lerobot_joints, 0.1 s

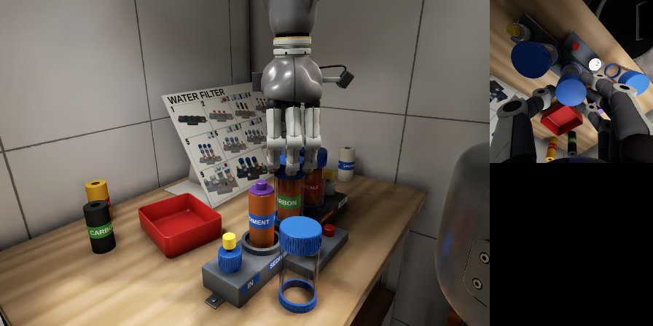R joints 41 44 62 118 -68 60 -124, 520 74 896, 0 0 -100, -94 35 0, 53, tips 0 -39 175, 30 22 178, 0 37 178, -30 18 178. Torso joints 753. Camera 41 310 1081, 90 -28 -34, -31 -95 -3
{"j1.pos": 40.8, "j2.pos": 44.5, "j3.pos": 61.9, "j4.pos": 118.3, "j5.pos": -68.4, "j6.pos": 59.6, "j7.pos": -124.1, "grip.pos": 35, "thumb_x.pos": 0.0, "thumb_y.pos": -39.4, "thumb_z.pos": 175.5, "index_x.pos": 30.3, "index_y.pos": 22.3, "index_z.pos": 178.4, "middle_x.pos": 0.0, "middle_y.pos": 36.5, "middle_z.pos": 178.0, "ring_x.pos": -30.3, "ring_y.pos": 18.0, "ring_z.pos": 177.7, "t1.pos": 752.7}

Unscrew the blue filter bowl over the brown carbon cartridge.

{"j1.pos": 41.0, "j2.pos": 44.4, "j3.pos": 62.0, "j4.pos": 118.4, "j5.pos": -68.4, "j6.pos": 59.6, "j7.pos": -124.7, "grip.pos": 37, "thumb_x.pos": 0.0, "thumb_y.pos": -41.4, "thumb_z.pos": 175.5, "index_x.pos": 30.3, "index_y.pos": 25.4, "index_z.pos": 178.4, "middle_x.pos": 0.0, "middle_y.pos": 39.5, "middle_z.pos": 178.0, "ring_x.pos": -30.3, "ring_y.pos": 21.0, "ring_z.pos": 177.7, "t1.pos": 752.8}
